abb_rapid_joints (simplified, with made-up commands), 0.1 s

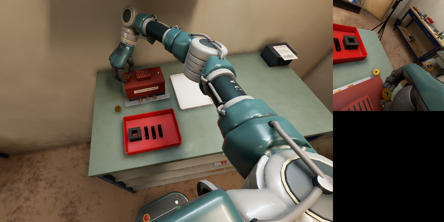R joints 77 19 -73 42 109 -91 -94, 631 -73 120, 0 1 -100, -43 90 0, 23, tips 15 28 125, 23 66 125, 6 66 125, -10 40 66, -21 39 59. Torso joints 777. Base. Head -24 57. Camera 119 -31 604, 49 -22 -84, -41 -91 0
MoveAbsJ [76.9,19.0,-73.0,42.0,109.4,-91.4,-93.9], v10, fine, tool0;
g_MoveTo 23.1;
Set_thumb [14.9,27.6,124.6];
Set_index [23.5,65.7,125.4];
Set_middle [6.3,65.6,125.3];
Set_ring [-9.9,40.2,66.2];
Set_little [-21.1,39.5,59.1];
Set_torso [777.0];
Set_base [0.0,0.0,0.0];
Set_head [-24.2,57.3];

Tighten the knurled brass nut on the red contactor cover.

MoveAbsJ [75.7,22.0,-72.2,47.3,109.1,-87.3,-87.1], v300, fine, tool0;
g_MoveTo 5.3;
Set_thumb [16.0,38.4,121.5];
Set_index [23.5,61.0,123.8];
Set_middle [6.3,60.9,123.2];
Set_ring [-9.9,40.2,63.2];
Set_little [-21.1,39.5,56.1];
